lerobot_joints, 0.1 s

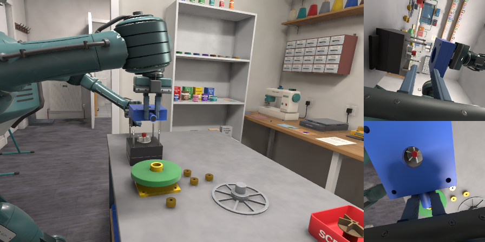R joints 103 24 -91 92 -77 94 -12, 458 -63 175, 0 -1 -100, 99 -15 0, 21. L joints 88 47 -119 78 17 72 149, 479 127 125, -15 -99 1, 1 1 100, 30. Torso joints 366. Base. Camera 203 -714 323, 48 85 -22, 88 -48 6
{"right_j1.pos": 103.4, "right_j2.pos": 23.5, "right_j3.pos": -90.9, "right_j4.pos": 92.3, "right_j5.pos": -77.5, "right_j6.pos": 94.4, "right_j7.pos": -12.3, "right_grip.pos": 19, "left_j1.pos": 87.6, "left_j2.pos": 47.0, "left_j3.pos": -118.8, "left_j4.pos": 77.7, "left_j5.pos": 16.7, "left_j6.pos": 72.0, "left_j7.pos": 148.7, "left_grip.pos": 27, "t1.pos": 366.0, "forward.pos": 0.0, "left.pos": 0.0, "turn_left.pos": 0.0}

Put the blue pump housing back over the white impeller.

{"right_j1.pos": 102.0, "right_j2.pos": 23.7, "right_j3.pos": -91.4, "right_j4.pos": 94.4, "right_j5.pos": -78.4, "right_j6.pos": 92.8, "right_j7.pos": -10.6, "right_grip.pos": 0, "left_j1.pos": 87.6, "left_j2.pos": 47.0, "left_j3.pos": -118.8, "left_j4.pos": 77.7, "left_j5.pos": 16.7, "left_j6.pos": 72.0, "left_j7.pos": 148.7, "left_grip.pos": 27, "t1.pos": 366.1, "forward.pos": -0.1, "left.pos": -0.1, "turn_left.pos": 0.0}
